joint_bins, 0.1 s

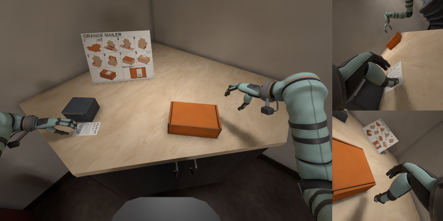R joints 25 40 8 119 88 -103 30, 480 -272 173, 22 13 -97, 84 48 25, 63, tips 12 1 105, 17 77 105, 3 77 105. L joints 17 56 3 63 154 -111 -55, 425 436 40, 14 -45 -88, -28 84 -47, 38, tips 15 -16 105, 17 -67 105, 4 -67 105. Torso joints 315. Base. Head 0 45. Camera 103 0 533, 67 0 -74, 0 -100 0

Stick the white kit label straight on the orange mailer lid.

128 128 128 128 128 128 128 199 128 128 128 128 128 128 128 128 128 128 128 128 128 128 128 128 131 128 128 128 128 128 128 128 128 128 128 128 128 128 128 128
